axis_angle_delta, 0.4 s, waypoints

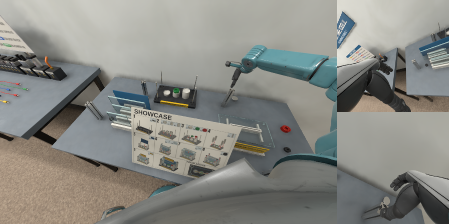R 520 -582 972, 0 0 -100, 64 -77 0, 62, tips 15 8 124, 24 85 125, 7 85 125. L 424 378 1212, 0 0 -100, -100 0 0, 96, tips 15 12 123, 21 -106 124, 4 -106 125. Base. Head -20 52. Camera 129 -25 1390, 58 -21 -79, -34 -94 0

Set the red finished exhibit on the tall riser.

right position: -0.1 0.0 0.0; rotation: 0.73 -0.65 0.20 0.1; gripper: 6.3; index: 0.0 0.0 0.0; middle: 0.0 0.0 0.0
left position: -0.1 -0.1 0.1; rotation: 0.46 -0.88 0.15 0.1
base: -8.8 -7.1 -7.6
